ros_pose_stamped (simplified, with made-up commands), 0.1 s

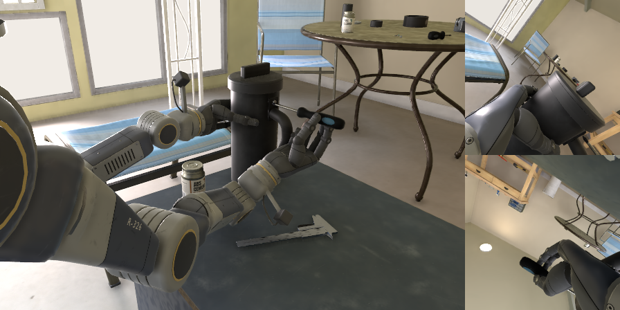R 695 -47 215, 34 -20 92, 93 -9 -36, 15, tips 17 30 124, 23 62 126, 5 60 125, -10 43 56, -22 42 51. L 699 155 179, 81 -57 -14, -57 -82 0, 96, tips 15 12 122, 21 -110 122, 4 -110 123, -12 -109 121, -28 -103 103. Camera 95 -446 467, 61 67 -42, 74 -68 0
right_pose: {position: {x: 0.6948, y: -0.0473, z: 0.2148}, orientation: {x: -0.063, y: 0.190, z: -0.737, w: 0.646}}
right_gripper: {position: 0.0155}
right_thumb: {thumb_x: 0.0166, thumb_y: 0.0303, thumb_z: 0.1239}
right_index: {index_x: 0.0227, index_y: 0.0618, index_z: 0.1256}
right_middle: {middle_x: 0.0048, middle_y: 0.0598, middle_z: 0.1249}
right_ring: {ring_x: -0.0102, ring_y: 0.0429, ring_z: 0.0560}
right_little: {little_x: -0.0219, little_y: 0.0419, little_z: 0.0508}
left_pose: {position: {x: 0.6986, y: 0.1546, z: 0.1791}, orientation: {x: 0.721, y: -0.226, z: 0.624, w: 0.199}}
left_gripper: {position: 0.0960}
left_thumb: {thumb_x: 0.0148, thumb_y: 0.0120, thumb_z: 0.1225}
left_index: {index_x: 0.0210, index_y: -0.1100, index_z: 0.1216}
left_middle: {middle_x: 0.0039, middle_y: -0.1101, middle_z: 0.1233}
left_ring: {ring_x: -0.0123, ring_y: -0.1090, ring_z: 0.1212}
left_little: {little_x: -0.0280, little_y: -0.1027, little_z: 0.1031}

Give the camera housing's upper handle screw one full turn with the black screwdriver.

right_pose: {position: {x: 0.6946, y: -0.0471, z: 0.2146}, orientation: {x: -0.063, y: 0.190, z: -0.751, w: 0.629}}
right_gripper: {position: 0.0003}
right_thumb: {thumb_x: 0.0209, thumb_y: 0.0704, thumb_z: 0.1038}
right_index: {index_x: 0.0203, index_y: 0.0395, index_z: 0.1157}
right_middle: {middle_x: 0.0052, middle_y: 0.0428, middle_z: 0.1160}
right_ring: {ring_x: -0.0106, ring_y: 0.0424, ring_z: 0.0558}
right_little: {little_x: -0.0214, little_y: 0.0414, little_z: 0.0511}
left_pose: {position: {x: 0.6988, y: 0.1553, z: 0.1792}, orientation: {x: 0.721, y: -0.225, z: 0.624, w: 0.199}}
left_gripper: {position: 0.0944}
left_thumb: {thumb_x: 0.0138, thumb_y: 0.0130, thumb_z: 0.1225}
left_index: {index_x: 0.0210, index_y: -0.1070, index_z: 0.1236}
left_middle: {middle_x: 0.0039, middle_y: -0.1080, middle_z: 0.1243}
left_ring: {ring_x: -0.0123, ring_y: -0.1055, ring_z: 0.1223}
left_little: {little_x: -0.0282, little_y: -0.1037, little_z: 0.1032}
